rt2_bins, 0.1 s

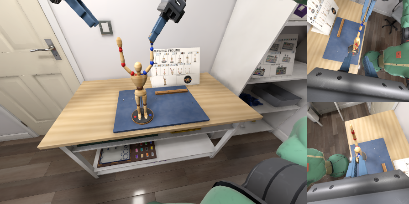R 557 -149 420, 11 55 -83, 99 -15 4, 8. L 583 36 466, -11 -56 -82, -99 13 5, 35. Camera 141 -26 487, 73 -22 -65, -29 -96 0

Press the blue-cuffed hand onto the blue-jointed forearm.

0 128 128 126 128 128 128 255 128 128 128 128 128 128 174
